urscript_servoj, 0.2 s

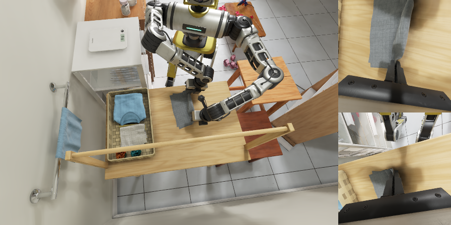R joints 110 -13 -118 91 -66 78 71, 325 48 34, -2 -31 -95, -36 89 -29, 3. L joints 87 36 -96 85 107 -71 -116, 483 112 32, -10 -34 -93, -36 89 -28, 3. Torso joints 281. Base. Camera 829 60 885, -38 -10 -92, -26 97 0
servoj([1.9159, -0.2267, -2.0566, 1.5835, -1.1499, 1.3539, 1.2425]) # right
rq_move(249) # right
servoj([1.5175, 0.6370, -1.6804, 1.4804, 1.8643, -1.2440, -2.0197]) # left
rq_move(248) # left
set_torso([0.281])
set_base([0.000, 0.000, 0.0000])

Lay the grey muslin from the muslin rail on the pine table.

servoj([1.8822, -0.2549, -2.0602, 1.5584, -1.1682, 1.3415, 1.2528]) # right
rq_move(248) # right
servoj([1.4992, 0.6540, -1.6875, 1.4874, 1.8521, -1.2385, -2.0314]) # left
rq_move(247) # left
